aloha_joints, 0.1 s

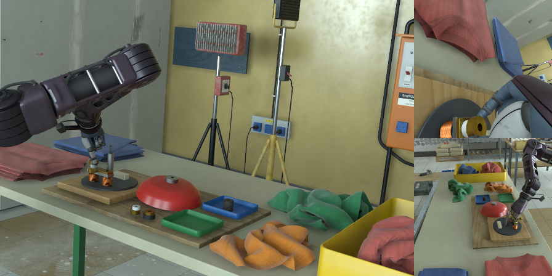R joints 115 24 -125 114 56 -43 58, 501 5 101, 19 -17 -97, 67 74 0, 11, tips 10 22 104, 13 55 105, 6 37 53, -8 36 47, -18 35 43. Torso joints 564. Base. Camera -644 -1062 505, 84 51 -20, 53 -84 7
[2.002, 0.413, -2.179, 1.991, 0.975, -0.742, 1.013, 0.14, 0.010, 0.022, 0.104, 0.013, 0.055, 0.105, 0.006, 0.037, 0.053, -0.008, 0.036, 0.047, -0.018, 0.035, 0.043, 0.564, 0.000, 0.000, 0.000]

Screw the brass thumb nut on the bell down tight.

[2.002, 0.413, -2.178, 1.993, 0.974, -0.747, 1.018, 0.20, 0.010, 0.018, 0.104, 0.013, 0.059, 0.105, 0.006, 0.037, 0.053, -0.008, 0.036, 0.047, -0.018, 0.034, 0.044, 0.564, 0.000, 0.000, 0.000]
